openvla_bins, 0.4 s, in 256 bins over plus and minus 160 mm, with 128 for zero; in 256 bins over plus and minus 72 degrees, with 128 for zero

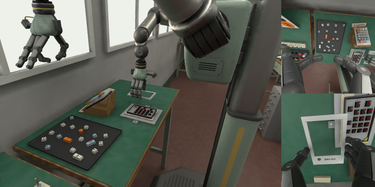R -3 -9 987, -3 91 41, -38 37 -85, 95, tips 0 -60 144, 23 53 146, 0 53 146, -23 52 146. L -298 -111 581, -2 91 41, 38 -37 85, 25, tips 0 22 129, 23 -101 131, 0 -20 130, -23 -103 129. Base. Camera 479, 3 -91 -41

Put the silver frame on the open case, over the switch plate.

128 161 66 128 128 128 162 128 128 128 128 128 128 128 128 128 128 128 128 128 128 128 128 128 128 49 128 128 128 128 128 128 128 128 128 128 128 128 128 128 128
